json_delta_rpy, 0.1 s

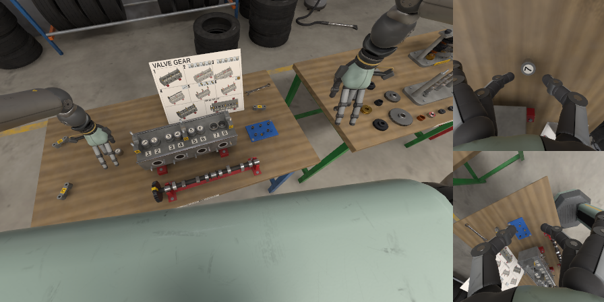R 492 -442 315, -1 0 -100, -99 17 1, 42, tips 0 -31 145, 23 103 129, 0 29 147, -23 102 129. L 556 465 69, 0 0 -100, 99 16 0, 48, tips 0 34 145, 23 -102 129, 0 -32 146, -23 -102 129. Base. Camera 117 -8 783, 44 -6 -90, -13 -99 0

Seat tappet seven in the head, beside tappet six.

{"left": {"position": {"x": 0.1, "y": 0.1, "z": -7.8}, "grip": 0.39}}
